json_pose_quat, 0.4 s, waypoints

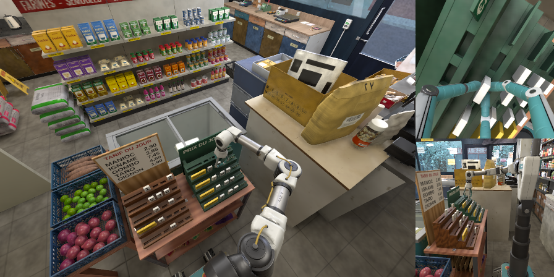R 547 -435 178, 8 1 -100, -100 -1 -8, 9, tips 0 -13 200, 8 6 200, -8 6 200. Base. Camera 45 -52 1186, 56 -33 -76, -51 -86 0
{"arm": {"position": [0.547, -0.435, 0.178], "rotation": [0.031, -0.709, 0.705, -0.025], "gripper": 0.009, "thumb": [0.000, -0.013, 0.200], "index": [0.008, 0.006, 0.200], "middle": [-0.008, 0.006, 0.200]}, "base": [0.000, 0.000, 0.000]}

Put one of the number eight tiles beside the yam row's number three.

{"arm": {"gripper": 0.010, "thumb": [0.000, -0.014, 0.201], "index": [0.008, 0.006, 0.201], "middle": [-0.008, 0.006, 0.201]}}
